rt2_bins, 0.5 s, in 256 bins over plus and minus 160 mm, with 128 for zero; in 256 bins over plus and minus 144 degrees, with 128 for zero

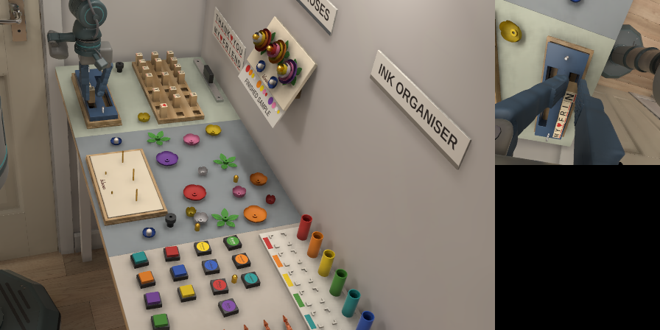R 415 -2 921, -1 1 -100, -96 28 1, 17. Base. Camera -222 -1349 1886, 54 57 -62, 79 -60 13

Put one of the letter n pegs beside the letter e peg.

0 129 132 111 128 128 128 255 128 128 128
